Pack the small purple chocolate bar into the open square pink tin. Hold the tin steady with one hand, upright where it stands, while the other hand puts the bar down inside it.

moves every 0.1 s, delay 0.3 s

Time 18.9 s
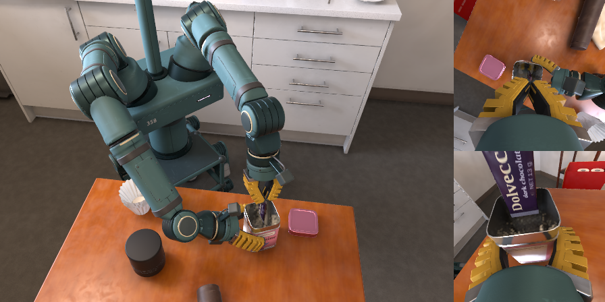C547 R514691365586544525528500404066e429616401 L519662366507597475404499472000e483606456

L501517500
L500516500
L500514500
L500509500
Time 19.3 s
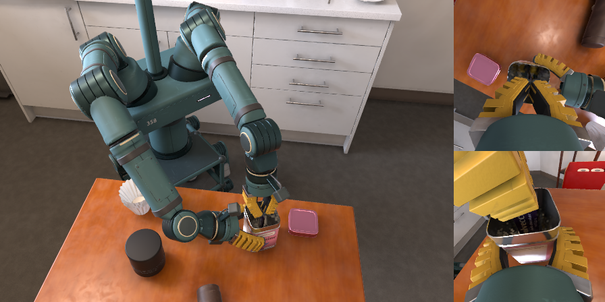C547 R514691365586544525528500404066e429616401 L519675366507597475404499472000e482610454

L500503500
hold
hold
L500500500500500500510
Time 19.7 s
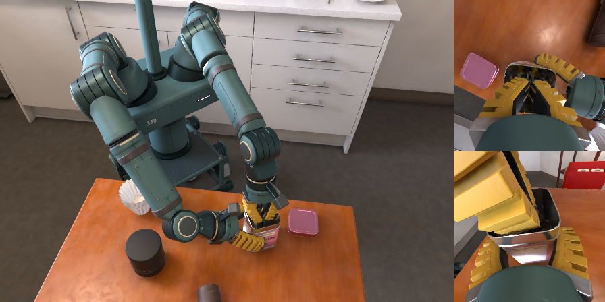C547 R514691365586544525528500404066e429616401 L519680366507597475404499472000e482612453

L500500500500500500503
hold
hold
hold
L499499500500500500496
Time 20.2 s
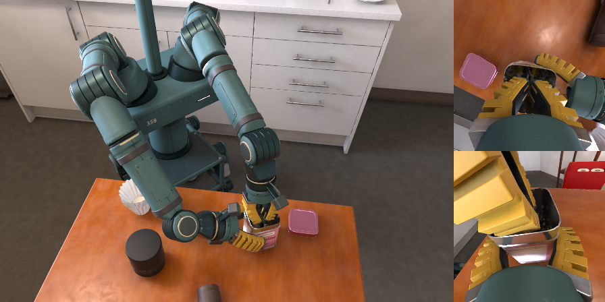C547 R514691365586544525528500404066e429616401 L519680366507597475404500472014e482612453

hold
hold
L500491500
L500480500
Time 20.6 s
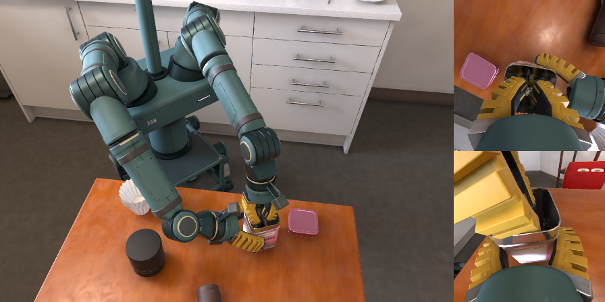C547 R514691365586544525528500404066e429616401 L519680366507597475404499472010e482612453

L500467500
L500463500
L501462500
L500468500
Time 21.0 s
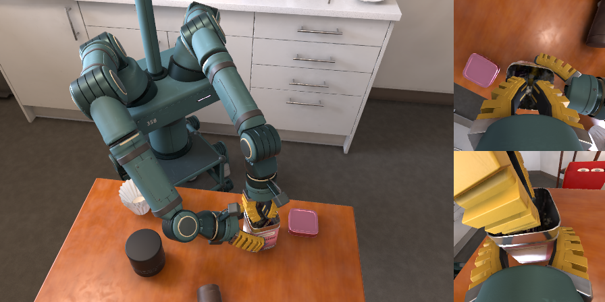C547 R514691365586544525528500404066e429616401 L519676366507597475404500472009e482610454

L500475500
L500481500
L501490500
hold
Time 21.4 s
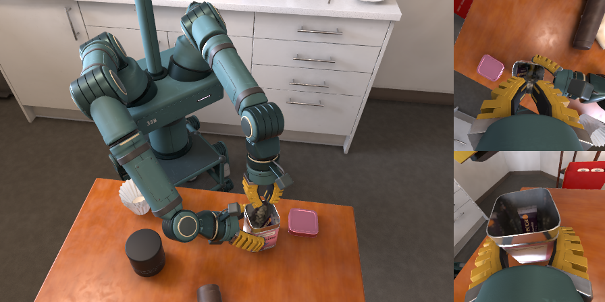C547 R515691365586544525528500404066e429616401 L519662366507597475404500472009e483605456

hold
hold
R500500500500500500518 L500500500500500500540
L500500500500500500540
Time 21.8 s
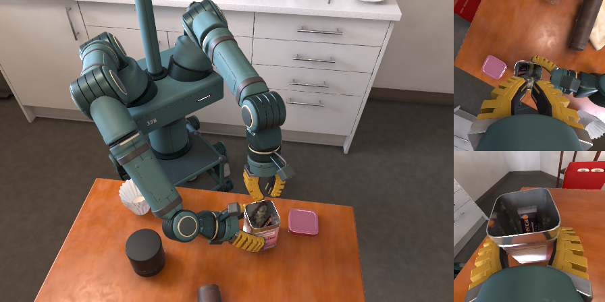C547 R515691365586544525528500404066e429616401 L519657366507597475404500472009e484604457

L500500500500500500540
L500500500500500500540
L500500500500500500540
L500500500500500500538
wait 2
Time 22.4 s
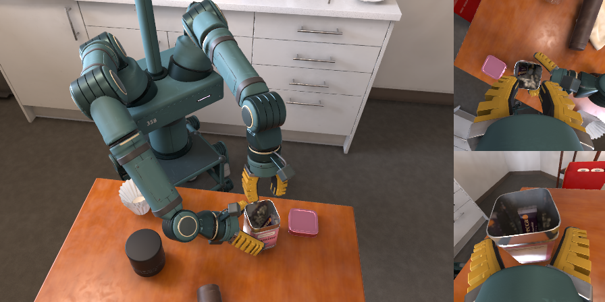C547 R515691365586544525528500404086e429616401 L519657366507597475404500472048e484604457

hold
hold
R498500499 L499499501499500500500
R489498497 L498494506498500499500
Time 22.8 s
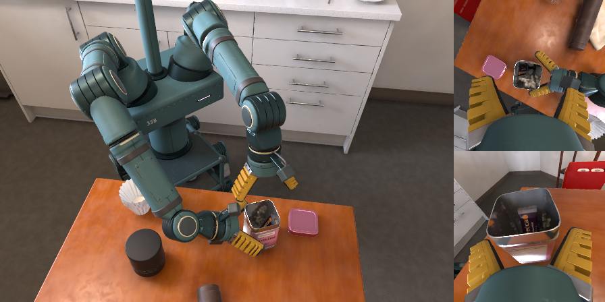C547 R515691365586544525528500404087e429616401 L519657366507597475404500472087e484604457

R478496494 L497489512496500499500
R468489491 L495483519494500498500
R464483490 L494481523492500498500
R464478490 L494480523492500498500
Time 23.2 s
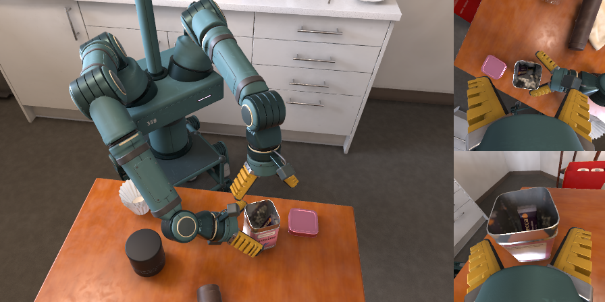C547 R513691364586544525528500404087e428615401 L519656367507596474404500472087e482602458

R470477492 L495482521494500498500
R478482494 L497487515496500499500
R484487495 L498490511496500499500
R491493498 L498495506
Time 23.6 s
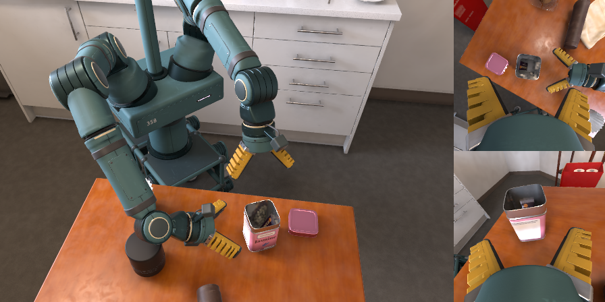C547 R499685360586544525528500404087e419609401 L516648376510593464404499472087e475586468

R497498499
L500500500
hold
hold
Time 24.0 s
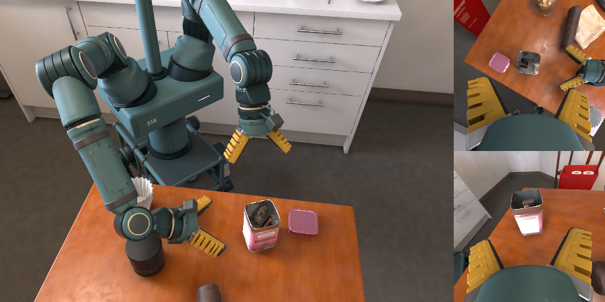C547 R491679358586544525528500404087e415605402 L515644381511590459404499473087e473579474

hold
hold
hold
hold
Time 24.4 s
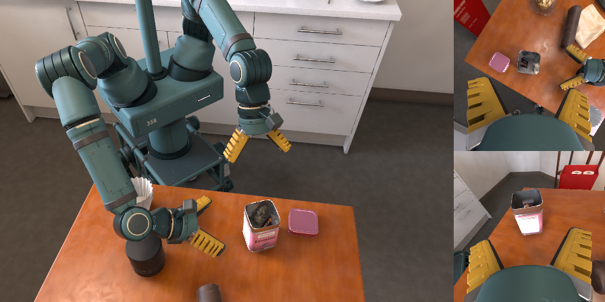C547 R492679358586544525528500404087e415605402 L515644381511590459404499473087e473579474

hold
hold
hold
hold
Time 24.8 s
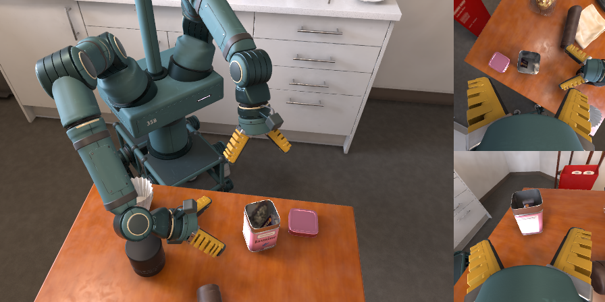C547 R492679358586544525528500404087e415605402 L515644381511590459404499473087e473579474

hold
hold
hold
hold
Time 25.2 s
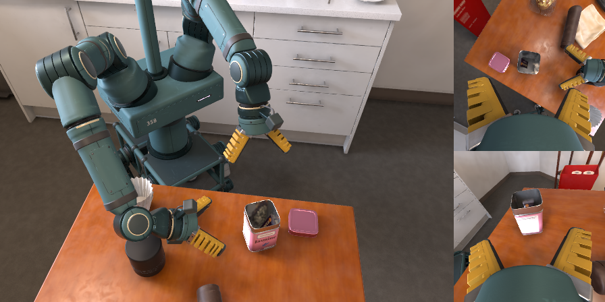C547 R492679358586544525528500404087e415605402 L515644381511591459404499473087e473579474

done
